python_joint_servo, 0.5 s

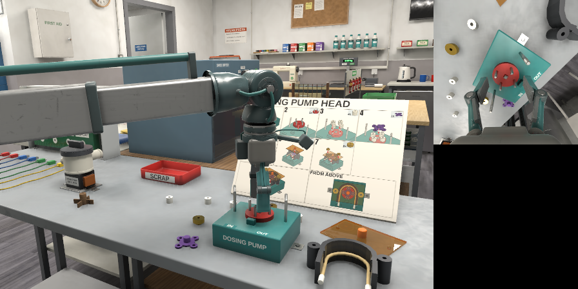R joints -52 93 167 174 0 -93 15, 544 629 968, 0 0 -100, 59 -80 0, 68. Torso joints 662. Base. Camera 838 27 1241, -54 81 -23, 84 54 -3
arm.servo_j([-0.905, 1.626, 0.167, 0.174, 0.000, -1.624, 0.270])
arm.gripper.move(0.068)
torso.move(0.662)
base.move(0.000, 0.000, 0.000)

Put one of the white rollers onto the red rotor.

arm.servo_j([-0.937, 1.652, 0.212, 0.219, -0.001, -1.650, 0.534])
arm.gripper.move(0.031)
